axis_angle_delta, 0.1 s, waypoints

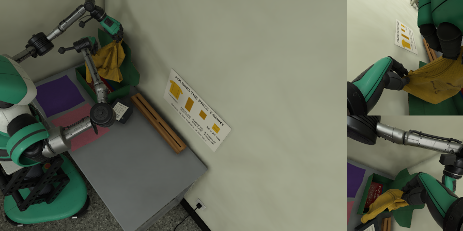R 476 116 446, 27 -1 -96, 41 91 11, 0, tips 14 40 125, 22 50 126, 3 50 126, -13 47 122, -27 49 109. L 642 121 463, 35 1 -94, -28 96 -10, 0, tips 16 -43 123, 21 -59 127, 3 -56 125, -13 -50 122, -27 -52 109. Base. Camera -41 -822 1534, 48 30 -82, 74 -64 19

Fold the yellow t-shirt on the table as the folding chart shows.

right position: -1.1 -1.2 3.0; rotation: -0.07 0.84 0.54 2.8; gripper: 0.1; thumb: 0.5 3.5 -1.8; index: -0.4 -2.1 -1.0; middle: 0.2 -1.2 -0.6; ring: 0.0 0.0 0.0; little: 0.0 0.0 0.0
left position: -0.9 -0.5 2.9; rotation: 0.00 -1.00 0.00 1.5; thumb: 0.2 -2.0 -0.9; index: -0.1 1.7 -0.7; middle: 0.1 0.7 -0.3; ring: 0.0 -0.1 0.0; little: 0.0 0.0 0.0
base: 0.0 0.0 0.0
